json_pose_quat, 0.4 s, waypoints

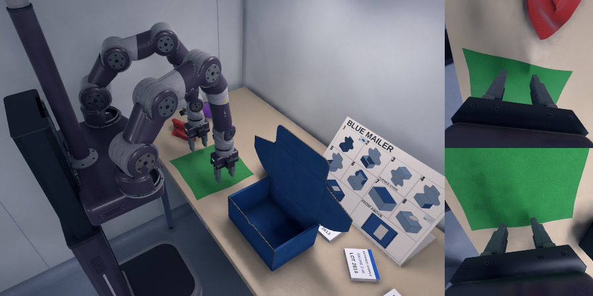R 386 -120 48, -1 0 -100, 100 0 -1, 50. L 387 95 48, -1 1 -100, 100 0 -1, 50. Base. Camera -64 -870 951, 38 65 -66, 85 -53 -3
{"right": {"position": [0.386, -0.120, 0.048], "rotation": [0.005, -0.706, -0.708, 0.005], "gripper": 0.050}, "left": {"position": [0.387, 0.095, 0.048], "rotation": [0.006, -0.708, -0.707, 0.002], "gripper": 0.050}, "base": [0.000, 0.000, 0.000]}

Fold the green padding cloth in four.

{"right": {"position": [0.386, -0.121, 0.015], "rotation": [0.002, -0.706, -0.708, 0.001]}, "left": {"position": [0.386, 0.096, 0.014], "rotation": [0.003, -0.708, -0.707, 0.000]}}
